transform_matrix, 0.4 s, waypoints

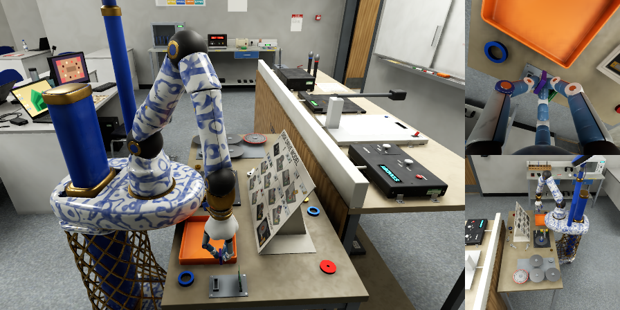R 338 -183 882, 0 -1 -100, 98 18 0, 3, tips 0 -14 146, 6 5 145, -6 5 145. Base. Camera 450 -742 1512, -13 87 -47, 99 15 0
matrix: -0.185 0.983 0.003 0.338 0.983 0.185 -0.008 -0.183 -0.008 0.001 -1.000 0.882; gripper: 0.003; thumb: 0.000 -0.014 0.146; index: 0.006 0.005 0.145; middle: -0.006 0.005 0.145
base: 0.000 0.000 0.000

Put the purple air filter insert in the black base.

matrix: -0.193 0.981 -0.012 0.349 0.981 0.193 0.024 -0.039 0.026 -0.007 -1.000 0.902; gripper: 0.000; thumb: 0.000 0.001 0.138; index: -0.010 -0.006 0.134; middle: 0.010 -0.005 0.134
